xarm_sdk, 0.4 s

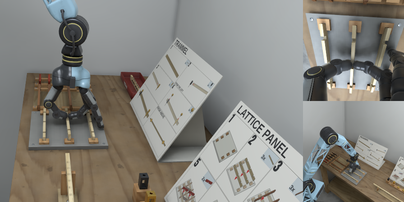R 514 -312 25, -4 -3 -100, 96 -28 -3, 0, tips 0 -15 159, 30 94 177, 0 9 160, -30 97 176. Camera 115 -1386 569, 51 78 -38, 86 -50 11
arm.set_servo_cartesian([513.8, -312.0, 25.4, -178.2, 2.2, 73.7])
arm.set_gripper_position(1)
arm.move_thumb(0.0, -14.9, 158.9)
arm.move_index(30.3, 94.4, 176.5)
arm.move_middle(0.0, 8.6, 160.2)
arm.move_ring(-30.3, 97.5, 175.6)

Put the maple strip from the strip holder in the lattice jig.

arm.set_servo_cartesian([514.2, -311.5, 22.4, -178.3, 0.8, 73.7])
arm.set_gripper_position(0)
arm.move_thumb(0.0, -5.8, 153.4)
arm.move_index(30.3, 94.4, 176.6)
arm.move_middle(0.0, -5.0, 152.2)
arm.move_ring(-30.3, 97.6, 175.5)
